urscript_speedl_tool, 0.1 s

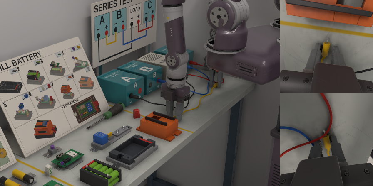R 332 726 1755, 1 100 -1, 91 -1 -42, 23. L 134 730 1444, 0 100 -1, -79 1 61, 27. Base. Camera 744, 0 40 91, 100 -1 0

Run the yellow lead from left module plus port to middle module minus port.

speedl(in_tool([-0.002, 0.002, -0.001, 0.00, 0.00, 0.00]), a=5) # right
rq_move(191) # right
speedl(in_tool([0.001, -0.003, -0.001, 0.00, 0.00, 0.00]), a=5) # left
rq_move(181) # left
set_base([0.000, 0.000, 0.00])
